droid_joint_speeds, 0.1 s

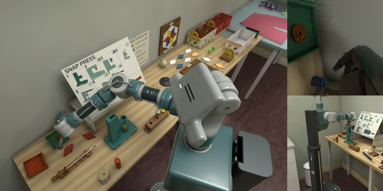R joints 85 13 -115 63 42 -75 56, 705 -131 888, 0 -65 -76, 100 1 0, 24, tips 15 20 125, 15 75 126, 6 43 74, -10 40 66, -21 39 60. Torso joints 723. Base. Camera 121 292 1771, 21 -63 -75, -95 -33 1

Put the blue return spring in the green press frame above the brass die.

[-0.03, 0.00, 0.00, -0.05, -0.02, 0.04, -0.01, 0.74, 0.000, 0.000, 0.000, 0.000, 0.000, 0.000, 0.000, 0.000, 0.000, 0.000, 0.000, 0.000, 0.000, 0.000, 0.000, 0.000, 0.000, 0.000, 0.00]
